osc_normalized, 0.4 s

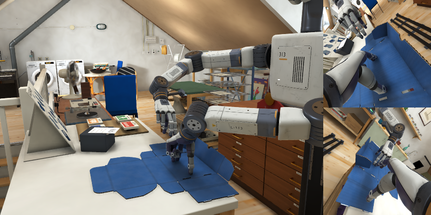R 568 -181 925, 12 21 -97, 8 97 22, 96, tips 15 -12 123, 24 106 124, 6 107 125, -10 40 66, -21 39 60. L 595 10 867, 6 -2 -100, -2 100 -2, 96, tips 15 9 123, 24 -105 124, 7 -105 126, -10 -40 66, -21 -39 60. Base. Camera 968 810 1264, -34 -91 -22, -93 36 -3

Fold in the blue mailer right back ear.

[0.337, 0.050, 0.047, 0.575, -0.226, -0.066, -1.00, 0.000, 0.000, 0.000, 0.000, 0.000, 0.000, 0.000, 0.000, 0.000, 0.000, 0.000, 0.000, 0.000, 0.000, 0.000, -0.105, 0.005, 0.056, -0.012, 0.047, 0.566, -1.00, -0.001, 0.024, 0.003, 0.000, 0.000, 0.000, -0.007, -0.036, -0.013, 0.000, 0.000, 0.000, 0.000, 0.000, 0.000, 0.000, 0.000, 0.000]
